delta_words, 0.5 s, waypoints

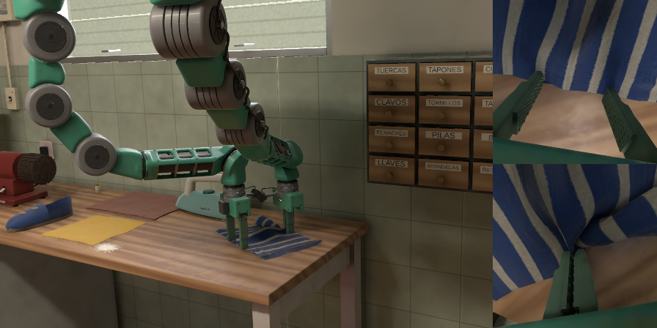R 101 582 1722, 0 100 0, -42 0 91, 3. L -52 568 1639, 2 100 -1, 42 -2 -91, 78. Base. Camera 579, -1 20 98, 100 5 0

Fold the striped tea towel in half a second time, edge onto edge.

R right 0 open 3 L left 3 down 1 away 2 tipleft 1 open 22 B500500500
